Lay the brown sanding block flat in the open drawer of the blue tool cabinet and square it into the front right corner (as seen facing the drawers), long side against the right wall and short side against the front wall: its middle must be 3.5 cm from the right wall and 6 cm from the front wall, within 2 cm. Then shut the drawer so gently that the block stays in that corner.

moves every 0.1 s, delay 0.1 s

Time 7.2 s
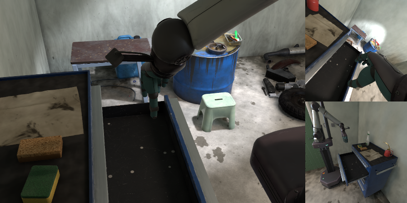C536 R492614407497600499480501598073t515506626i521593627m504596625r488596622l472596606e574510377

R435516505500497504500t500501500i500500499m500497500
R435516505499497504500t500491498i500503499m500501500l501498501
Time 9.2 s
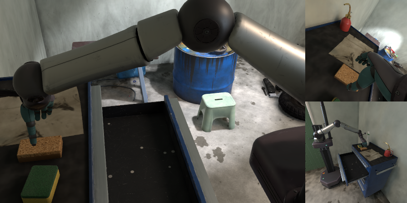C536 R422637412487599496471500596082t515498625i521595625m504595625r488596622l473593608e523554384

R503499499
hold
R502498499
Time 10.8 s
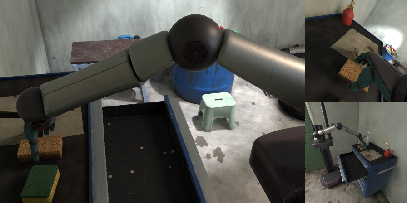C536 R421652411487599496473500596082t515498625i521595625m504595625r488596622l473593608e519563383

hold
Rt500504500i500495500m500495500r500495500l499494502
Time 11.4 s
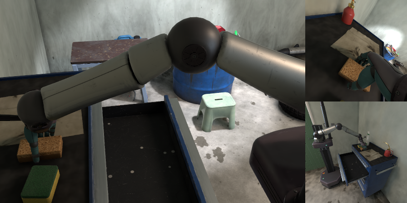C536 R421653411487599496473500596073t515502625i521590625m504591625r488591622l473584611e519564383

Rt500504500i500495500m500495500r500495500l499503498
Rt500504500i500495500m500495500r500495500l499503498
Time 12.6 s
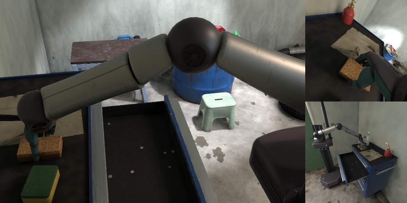C536 R421653411487599496473500596057t516509625i521582625m504581625r487579621l472589609e519564383

hold
Rm500493499
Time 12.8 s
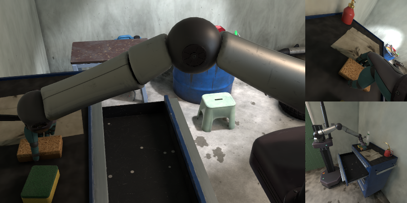C536 R421653411487599496473500596057t515509625i521581625m504580625r488578621l472587609e519564383

Rl500499500
hold
R502493500
R503482500i499487499l500499500
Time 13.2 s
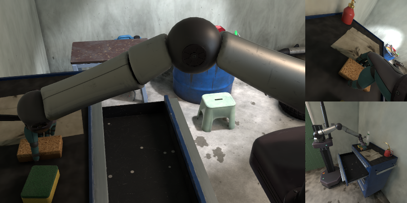C536 R421653411487599496473500596057t515509625i521581625m504580625r487578621l472586609e519564383

R507470504
R513461510e513472510
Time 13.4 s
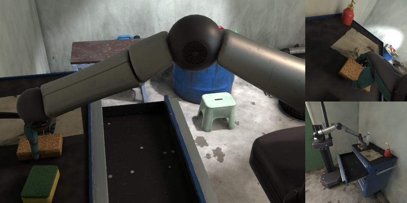C536 R421649411487599496473500596057t515509624i521582625m504580625r487578621l473585609e520561383

R523464522
R533476535t500523497l500499500
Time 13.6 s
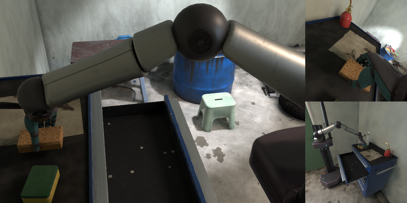C536 R423644413487599496473500596057t515509624i520582625m504580625r487578621l473585609e521558384

R540490545
R544498551
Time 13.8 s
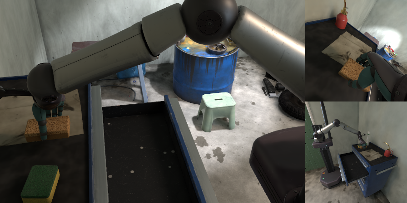C536 R428640419487599496473500596057t515509624i520582625m504580625r487578621l473584609e525552387

R545502552
R546502552
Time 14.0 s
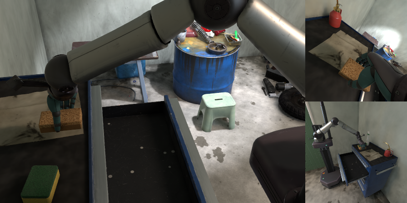C536 R437641430487599496473500596057t515509624i520582625m504580625r487578621l473584609e530545393

R546503551t499523497l500499500
R546503552
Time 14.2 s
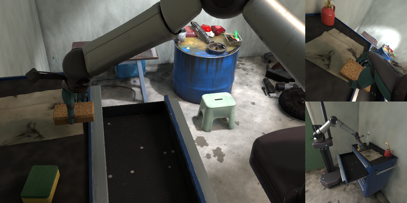C536 R442641437487599496473500596057t515509624i520582625m504580625r487578621l473584609e532543394

R546503552
R545503552
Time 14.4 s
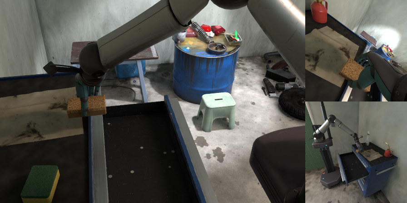C536 R452642448487599496473500596057t514509624i520581625m504580625r487579621l473583609e537539400

R546502552
R545503551e522493528
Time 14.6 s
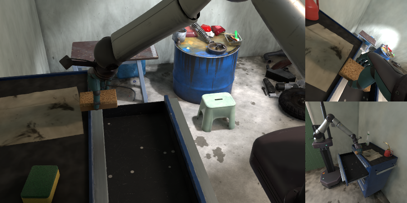C536 R459643456487599496473500596057t514509624i520581625m504580625r487579621l473583609e540537404

R545504551
R545506551
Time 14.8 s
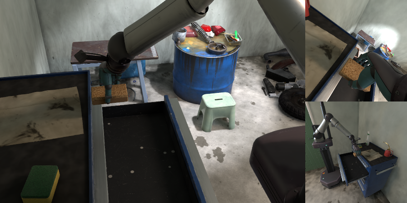C536 R466643465487599496473500596057t514509624i520581625m504580625r487579621l473583609e544536409

R544512550500499500500
R543519548
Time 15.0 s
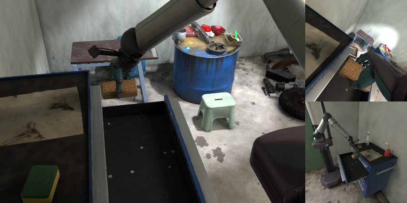C536 R471644472487599496473500596057t514509624i520581625m504580625r487579621l473583609e546536411

R540529544
R536538539
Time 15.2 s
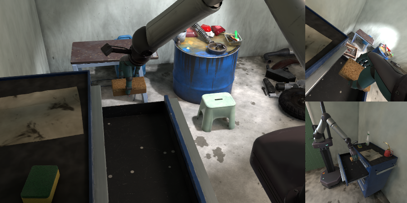C536 R480649482487599496472500596057t514509624i520581625m504580625r487579621l473583609e549538418

R531548533
R526554529
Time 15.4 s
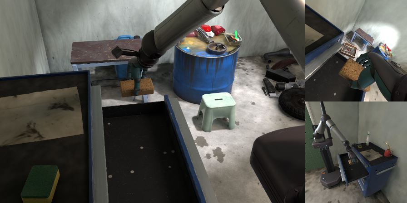C536 R484654487487599496472500596057t514509624i520581625m504580625r487579621l473583609e549540420

R522557524
R519557521
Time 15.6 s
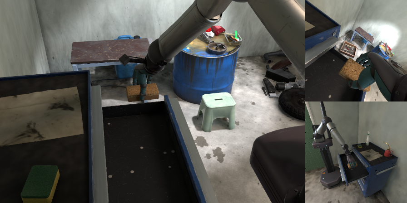C536 R488664491487599496472501596057t514509624i520581625m504580625r487579621l473583609e547546423

R516550516
R513539512
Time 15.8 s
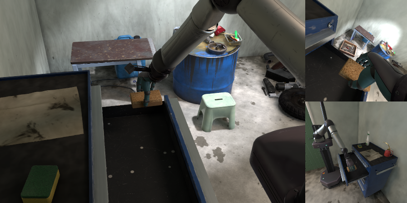C536 R491676496487599495472501596057t514509624i520581625m504580625r487579621l473583609e541556426

R509525508
R506513504
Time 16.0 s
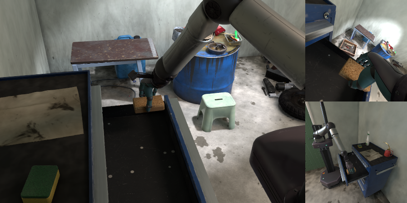C536 R493680497487599496472501596057t514509624i520581625m504580625r487579621l473583609e540559426

hold
hold
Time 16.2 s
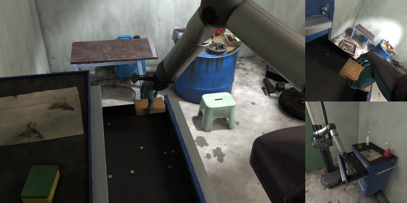C536 R493682498487599496472500596057t514509624i520581625m504580625r487579621l473583609e538562426

hold
R501499499
hold
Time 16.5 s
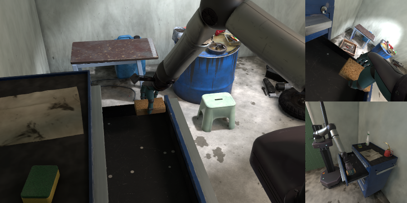C536 R493683498487599496472500596057t514509624i520581625m504580625r487579621l473583609e538562426

hold
R501510499
R501522499
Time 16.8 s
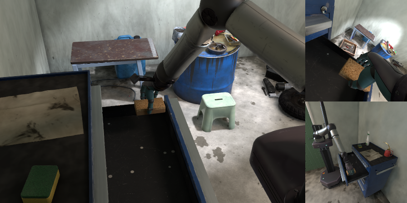C536 R493683498487599496472500596057t514509624i520581625m504580625r487579621l473583609e538563426

R501536499
R501542500500501501500
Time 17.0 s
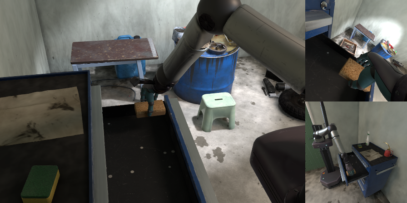C536 R493689498487599496472500596057t514509624i520581625m504580625r487579621l473583609e535568426

R501540499
R501534500
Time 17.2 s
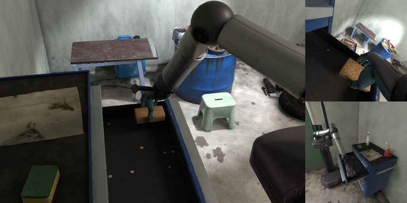C536 R493694498487599496473501596057t514509624i520581625m504580625r487579621l473583609e534572425

R501525499
R501517499t500517498i500490499m501495499r500498500l500499500
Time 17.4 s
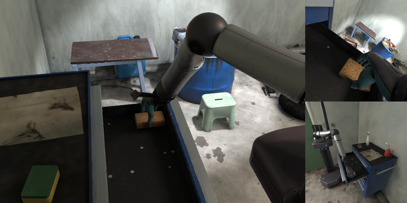C536 R493700498486599496473500596057t514509624i520581625m504580625r487579621l473583609e531578424

R501509499t500506500i500497500m500498500r500499500
Rt500499500i500501500m500501500r500501500l500501500
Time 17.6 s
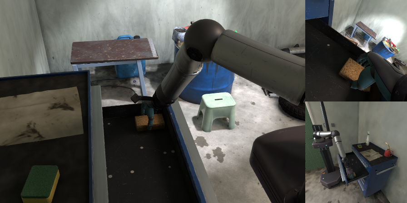C536 R493703498486599496473500596058t514508624i521582625m504580625r487579621l472582609e530582424

Rt500497500i500503500m500503500r500503500l500504500
Rt500496500i500505500m500505500r500505500l500505500
